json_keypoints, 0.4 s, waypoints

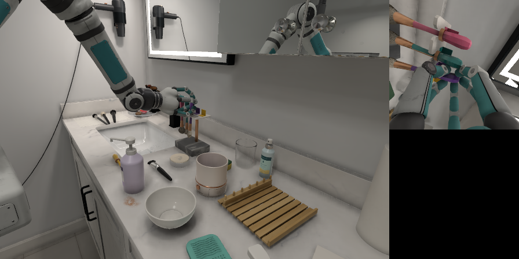R 753 65 220, 97 -17 -17, 4 -59 81, 24, tips 0 -24 147, 16 -5 146, 11 16 145, -10 14 147, -24 -4 145. Base. Camera 136 -527 415, 69 64 -34, 68 -73 2
{"arm": {"points": [636.7, 84.7, 240.6, 752.3, 77.5, 202.1, 754.1, 51.5, 237.7], "thumb": [0.0, -24.3, 146.7], "index": [15.6, -5.0, 145.7], "middle": [10.6, 15.8, 145.3], "ring": [-9.8, 13.6, 146.6], "little": [-23.6, -4.1, 145.0]}, "base": [0.0, 0.0, 0.000]}

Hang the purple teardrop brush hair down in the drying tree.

{"arm": {"points": [636.8, 82.7, 247.5, 751.8, 81.1, 199.7, 755.1, 44.4, 255.0], "thumb": [0.0, -36.2, 146.4], "index": [30.3, -10.0, 146.7], "middle": [18.3, 25.5, 146.3], "ring": [-20.1, 27.0, 146.7], "little": [-36.5, -11.6, 146.0]}}
